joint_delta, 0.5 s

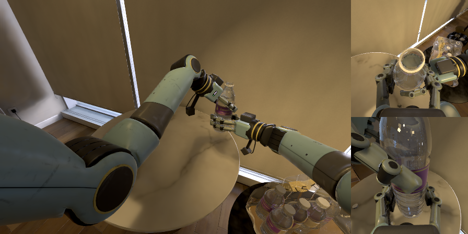R joints 44 -11 22 -91 49 67, 656 84 1038, 47 86 -17, 88 -48 0, 57. L joints 29 -8 79 26 -69 -42, 655 57 1098, 57 -53 -63, -68 -73 0, 58. Torso joints 651. Head 25 33. Camera 152 38 1351, 76 35 -55, 42 -91 0

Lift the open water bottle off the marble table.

R496500508496501505496 L499500500500500499520 E501500
